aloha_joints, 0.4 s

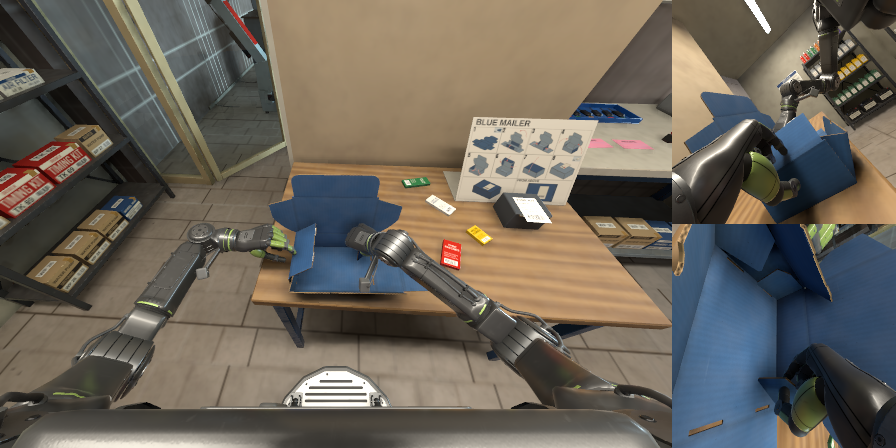R joints 28 27 -49 108 17 -66 -7, 485 -80 39, 35 -26 -90, 58 81 -1, 0, tips 17 37 105, 19 51 108, 6 45 62, -11 43 56, -22 42 51. L joints 22 32 -21 75 120 -81 -91, 435 138 85, 0 -72 -69, 0 69 -72, 24, tips 15 -18 124, 16 -70 124, 6 -43 74, -10 -40 66, -21 -39 60. Torso joints 459. Base. Head 0 50. Camera 97 2 624, 64 0 -77, 0 -100 0
[0.385, 0.560, -0.364, 1.306, 2.092, -1.412, -1.587, 0.25, 0.015, -0.018, 0.124, 0.016, -0.070, 0.124, 0.006, -0.043, 0.074, -0.010, -0.040, 0.066, -0.021, -0.039, 0.060, 0.481, 0.467, -0.857, 1.880, 0.301, -1.148, -0.129, 0.00, 0.017, 0.037, 0.105, 0.019, 0.051, 0.108, 0.006, 0.045, 0.062, -0.011, 0.043, 0.056, -0.022, 0.042, 0.051, 0.459, 0.000, 0.000, 0.000, 0.000, 0.872]

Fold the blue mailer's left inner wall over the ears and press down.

[0.383, 0.545, -0.370, 1.267, 2.081, -1.420, -1.622, 0.31, 0.015, -0.018, 0.124, 0.014, -0.082, 0.126, 0.006, -0.044, 0.075, -0.010, -0.040, 0.067, -0.021, -0.039, 0.060, 0.463, 0.468, -0.868, 1.870, 0.280, -1.116, -0.130, 0.00, 0.020, 0.056, 0.093, 0.024, 0.032, 0.093, 0.006, 0.045, 0.063, -0.011, 0.044, 0.055, -0.021, 0.041, 0.051, 0.458, 0.000, 0.000, 0.000, 0.000, 0.872]
